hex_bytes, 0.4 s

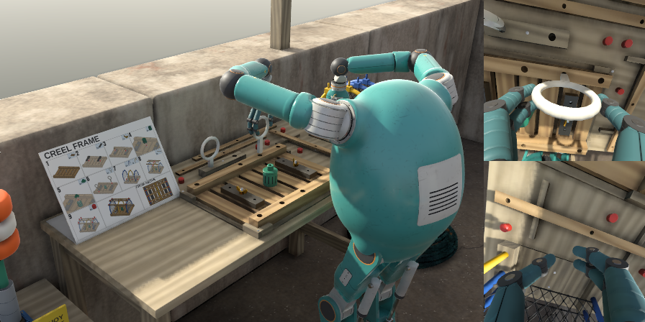R 378 829 2030, 0 100 0, -94 0 35, 26, tips 0 -22 145, 12 21 146, -12 21 147. L 72 792 1901, 1 100 1, 62 -1 79, 86, tips 0 57 145, 12 -50 146, -12 -41 147. Base. Camera 955, 0 44 90, 100 0 0

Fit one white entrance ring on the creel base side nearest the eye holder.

800800800800800800CBC8008008008008008008008008007FB7E78CC7B67EC8127348007E880180081C80080081C800800800800
